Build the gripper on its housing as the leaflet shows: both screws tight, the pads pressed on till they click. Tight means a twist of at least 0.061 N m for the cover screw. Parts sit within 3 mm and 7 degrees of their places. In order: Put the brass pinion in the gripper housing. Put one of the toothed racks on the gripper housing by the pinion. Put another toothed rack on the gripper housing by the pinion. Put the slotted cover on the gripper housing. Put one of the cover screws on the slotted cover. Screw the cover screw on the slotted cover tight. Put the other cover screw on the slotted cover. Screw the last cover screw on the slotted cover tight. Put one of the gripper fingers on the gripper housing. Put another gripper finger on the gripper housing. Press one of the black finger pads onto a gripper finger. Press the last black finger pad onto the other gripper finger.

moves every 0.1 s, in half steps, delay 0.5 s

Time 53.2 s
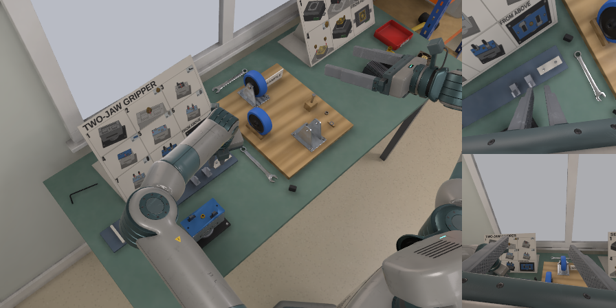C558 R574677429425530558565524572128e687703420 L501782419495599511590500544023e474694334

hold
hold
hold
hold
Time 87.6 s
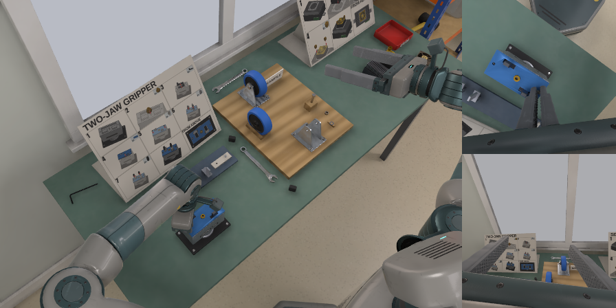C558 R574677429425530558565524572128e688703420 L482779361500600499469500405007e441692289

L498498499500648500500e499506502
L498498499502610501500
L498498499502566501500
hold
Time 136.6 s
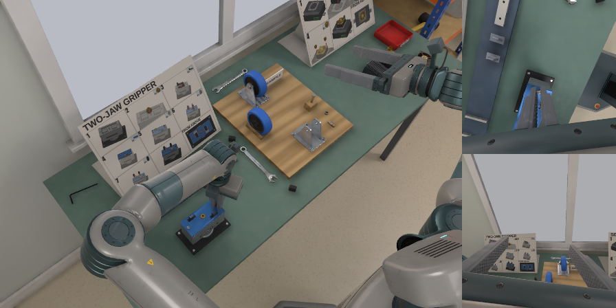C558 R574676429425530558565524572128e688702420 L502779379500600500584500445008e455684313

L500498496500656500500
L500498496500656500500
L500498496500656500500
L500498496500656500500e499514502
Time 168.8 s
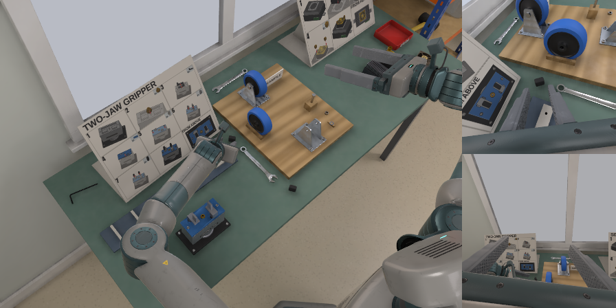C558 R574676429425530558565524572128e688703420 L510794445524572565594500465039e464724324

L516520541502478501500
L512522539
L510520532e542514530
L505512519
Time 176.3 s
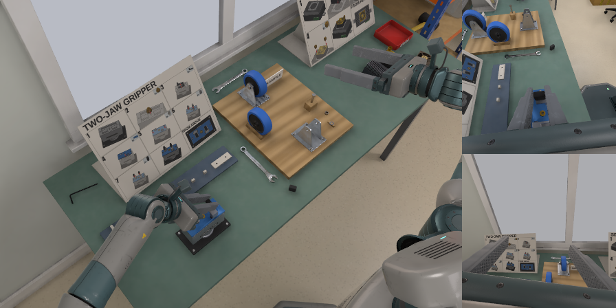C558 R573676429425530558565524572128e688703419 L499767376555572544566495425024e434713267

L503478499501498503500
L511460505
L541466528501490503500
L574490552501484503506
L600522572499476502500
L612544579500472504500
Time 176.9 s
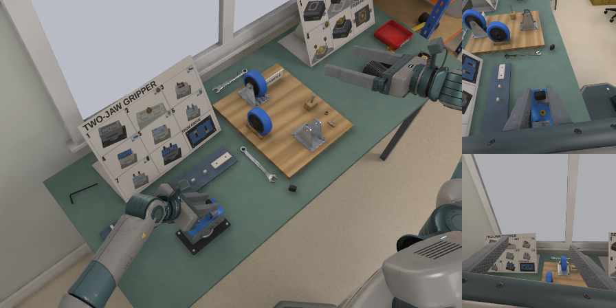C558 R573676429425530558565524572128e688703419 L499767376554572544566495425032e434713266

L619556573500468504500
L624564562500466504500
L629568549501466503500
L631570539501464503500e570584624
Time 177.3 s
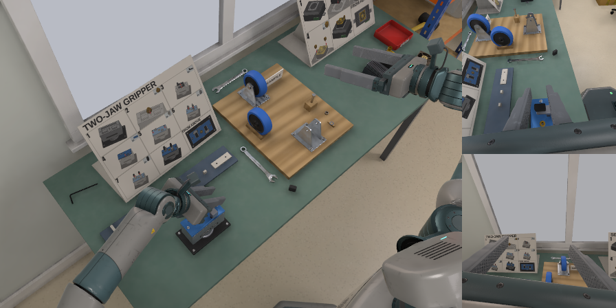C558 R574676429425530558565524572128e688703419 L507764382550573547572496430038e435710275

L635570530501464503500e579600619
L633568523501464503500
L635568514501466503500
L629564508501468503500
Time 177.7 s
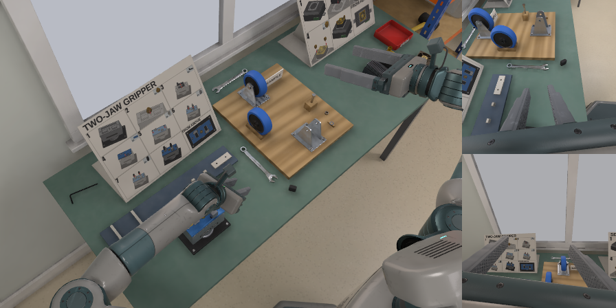C558 R574676429425530558565524572128e688703419 L525774393539574554582498443038e442713294

L612556501501474503500e602588583
L590544498501480503500e586568564
L557528498
L530514495500494500500
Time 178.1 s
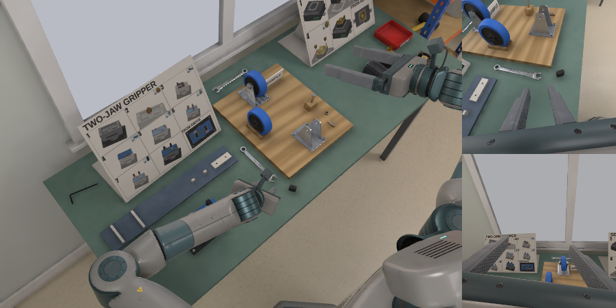C558 R574676429425530558565524572128e688703420 L545785398528575560591499459038e455728312

hold
hold
L501498498
hold
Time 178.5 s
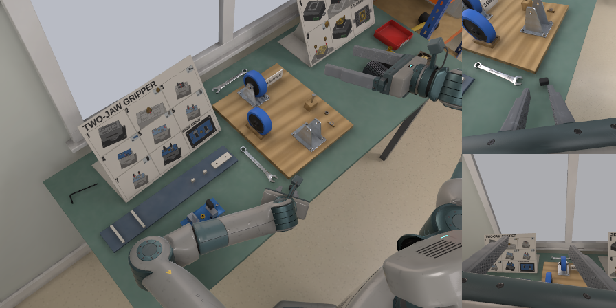C558 R574676429425530558565524572128e688703420 L560793398519575563595500470038e469741323

L502500501
L504504510500502500500
L508510523
L513518538500504500500
L516524545
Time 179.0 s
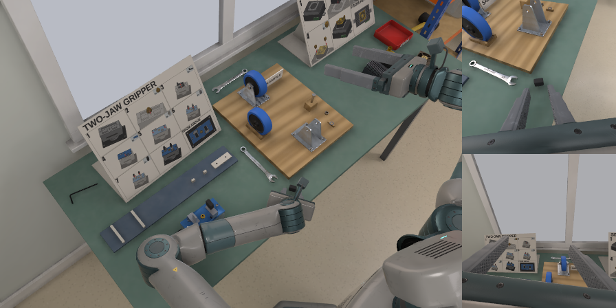C558 R574676429425530558565524572128e687703420 L562794398519575563596500471038e470742324

L516528545502504501500
L513524536
L508518523
hold
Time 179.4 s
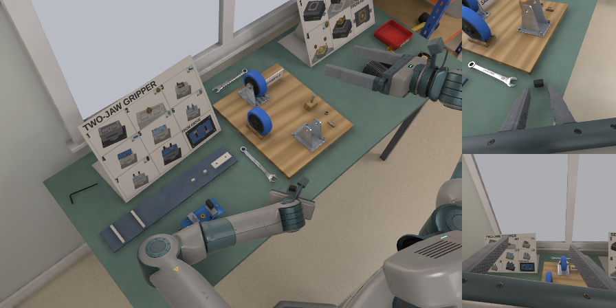C558 R574676429425530558565524572128e688703420 L563795400519576562596500470038e472742325

hold
hold
hold
L501498498500500500462
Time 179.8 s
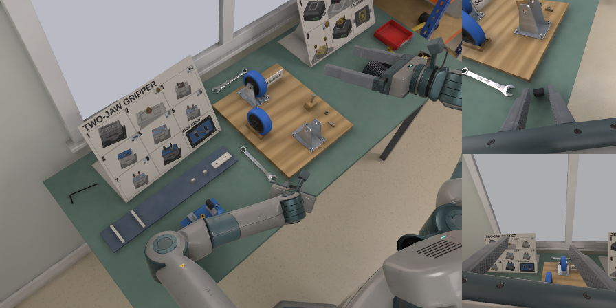C558 R574676429425530558565524572128e687703420 L565799407520576562595500469038e475744327

hold
hold
hold
hold
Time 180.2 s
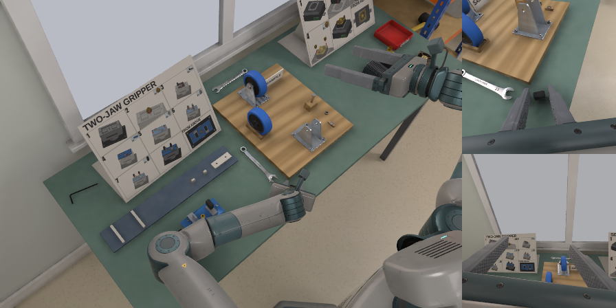C558 R574676429425530558565524572128e687703420 L565800408521575563595500469038e476745328

hold
L495472496500502500500e491474505
L487448490500504500500e478454502
L463420478500508500500e453428489
L439406464500514500500
L414402452500518500500
L399404441500522500500
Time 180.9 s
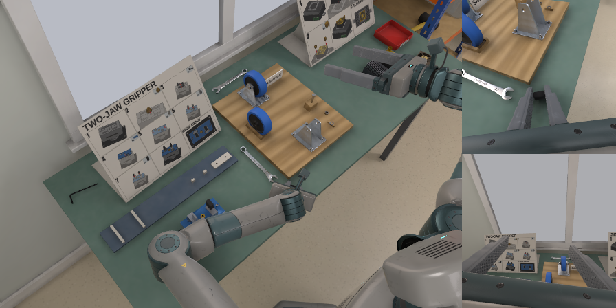C558 R574676429425530558565524572128e687703420 L565800408521575562595500468024e476744328

L389410435501522503500e390402400
L383416432501524503500e393398387
L381422432501524503500e401400377
L379426431499526502500e410402368
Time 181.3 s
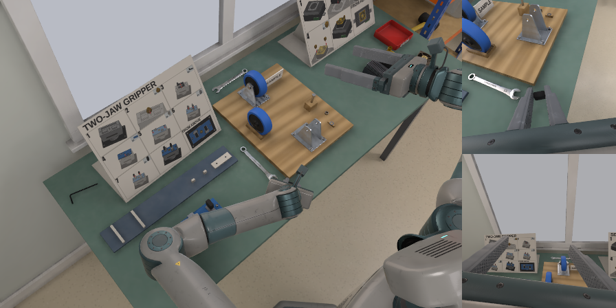C558 R574676429424530558565524572128e688703420 L560789405523575562593501464024e466733324

L378428428500526500500e421408361
L376428429502526501500
L376430429502526501500
L374432429502526501500
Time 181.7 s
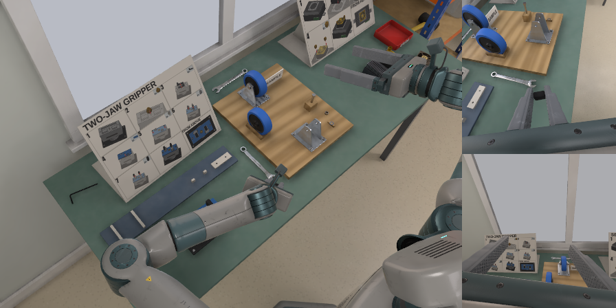C558 R573676429424530558565524572128e688703420 L543776396529575559589502454024e450718308

L372438428502524501500
L370446427502524501500
L371464425502522501500
L377486430500520500500e486514388
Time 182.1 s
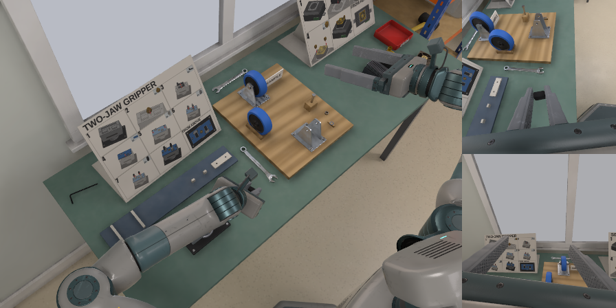C558 R574676429424530558565524572128e688703420 L524765385536575555581503442024e438705286

L404518443500516500500
L434538460500512500500
L466538477
hold
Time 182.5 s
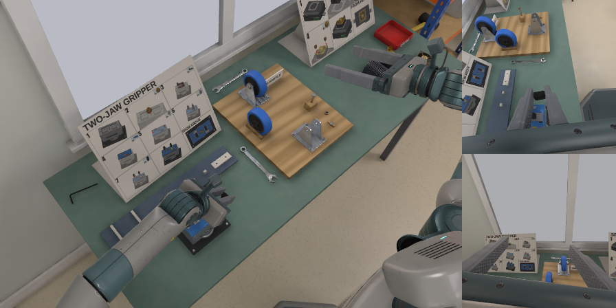C558 R574676429424530558565524572128e688703419 L504756375542575550573504432024e433702265

hold
hold
hold
hold
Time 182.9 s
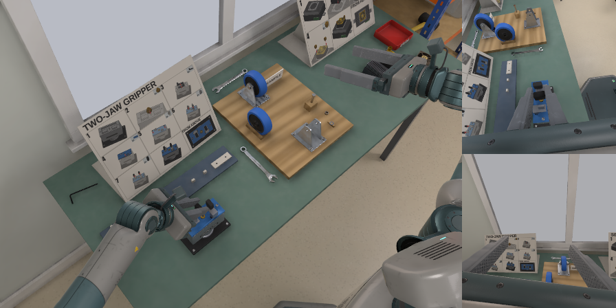C558 R573676429425530558565524572128e688703419 L490758367547575547567504426024e432706254

hold
hold
hold
L503498499
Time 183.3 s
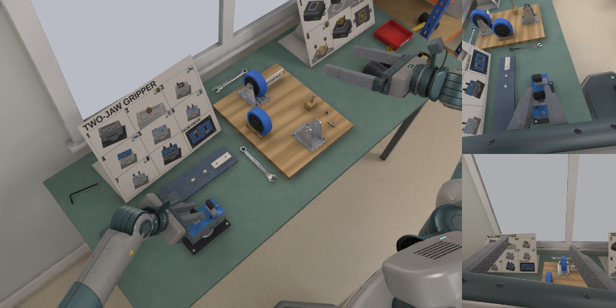C558 R573676429425530558565524572128e688703420 L489761366547575546567504426024e432706253

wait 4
L501500498
L501502498
L501506498
L501510498
L499512497
L499514497
L499514497502500501500
L501514498
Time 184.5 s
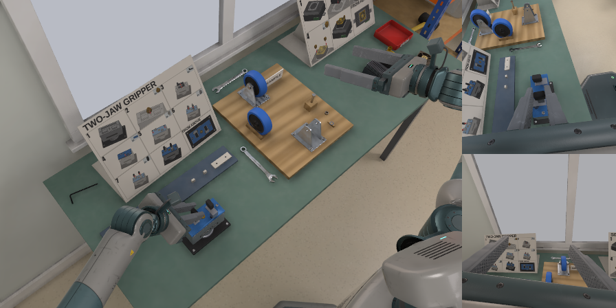C558 R573676429425530558565524572128e688703420 L489761366547575546567504426024e432707254

L500516500
L500514500
L501514498
L501514498
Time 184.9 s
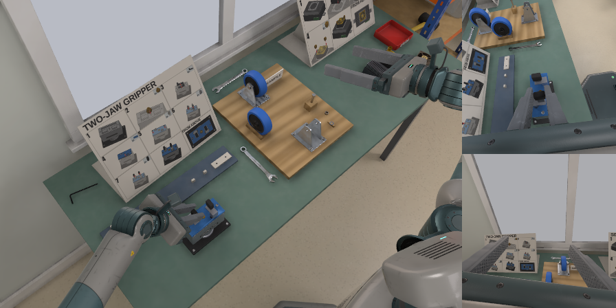C558 R573676429425530558565524572128e688703420 L489763366547575546567504426024e432708253

L501514498
L499512497
L499508497
hold
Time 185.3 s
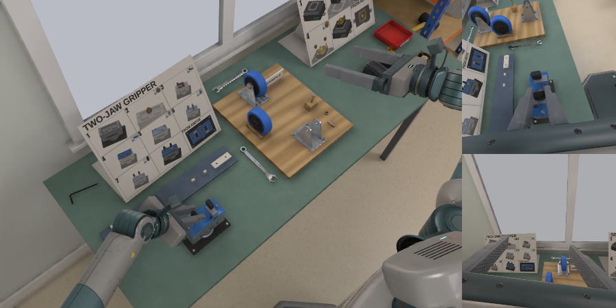C558 R573676429425530558565524572128e688703420 L489765366547575547567505426024e432709253

hold
hold
L501498498500500500500
hold
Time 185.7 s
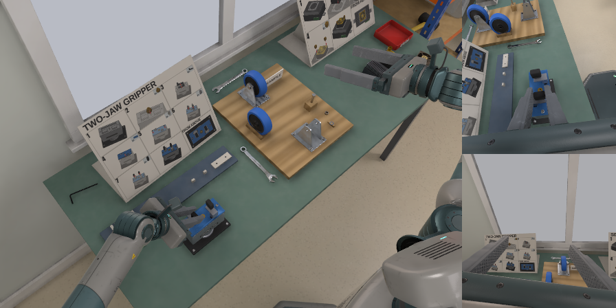C558 R574676429425530558565524572128e688703420 L489767366547575547567505426024e432710253

hold
hold
hold
hold
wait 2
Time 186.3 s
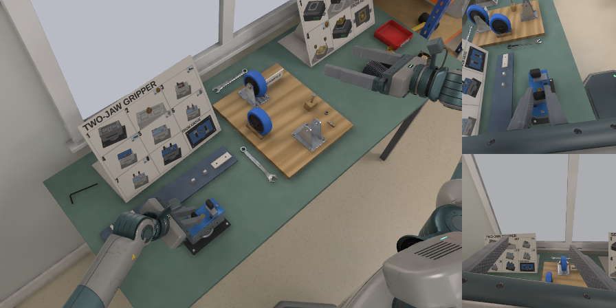C558 R573676429425530558565524572128e688703420 L489767366547575547566505425024e432710253

L501498498500500500514
L501498498500500500508
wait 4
L499480497
L502460494499500502500
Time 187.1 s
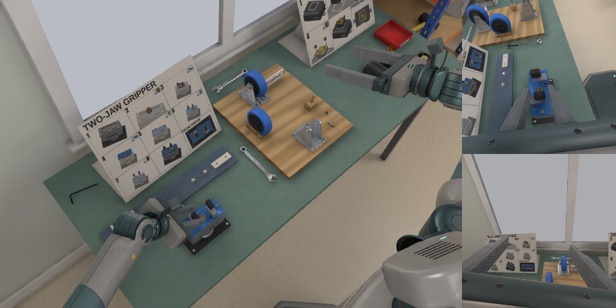C558 R573676429425530558565524572128e688703420 L489767366547575547566505425032e432710253

L510430476
L523410455
L532402433
L536402422500500500538
L535416426e504456443
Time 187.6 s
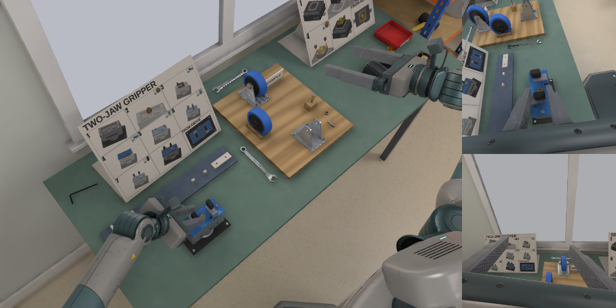C558 R573676429425530558565524572128e688703420 L489765366547575547567505425032e432709253

L530434439
L520458461
hold
L506490490
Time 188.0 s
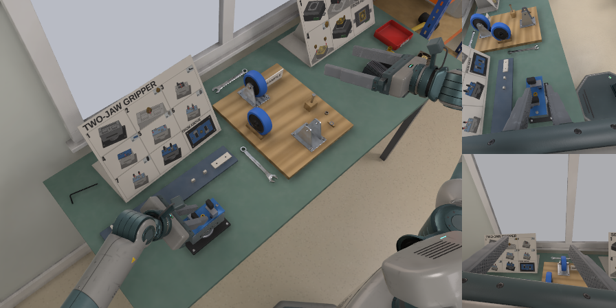C558 R574676429425530558565524572128e688703419 L493751358546575547567505426052e432703247

hold
hold
hold
hold
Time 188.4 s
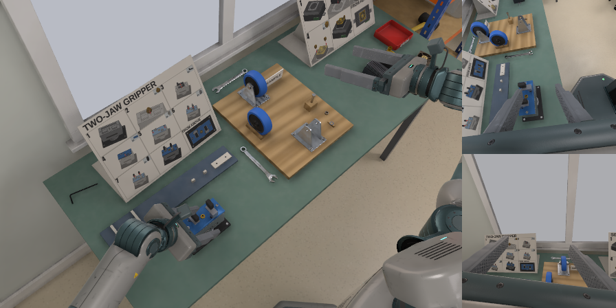C558 R574676429425530558565524572128e688703419 L496743351546575547567505426070e433698241

hold
hold
hold
hold
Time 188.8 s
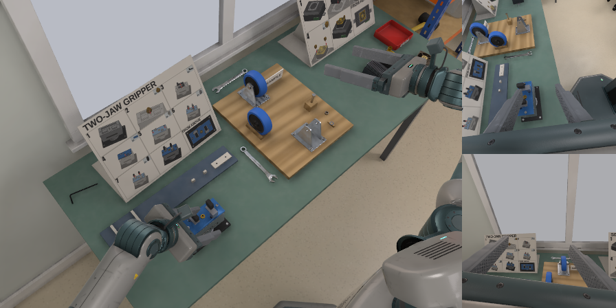C558 R573676429425530558565524572128e688703420 L497743350547575546567505426070e433698241

hold
hold
hold
hold
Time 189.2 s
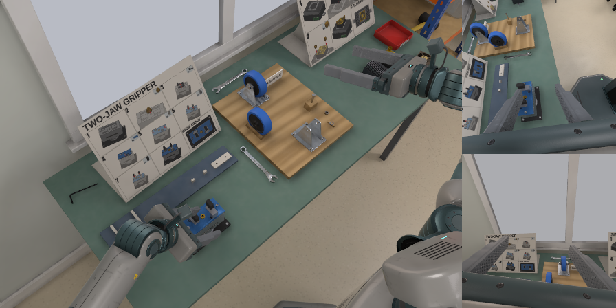C558 R573676429425530558565524572128e688703420 L497743350547575546567505426070e433698241

done
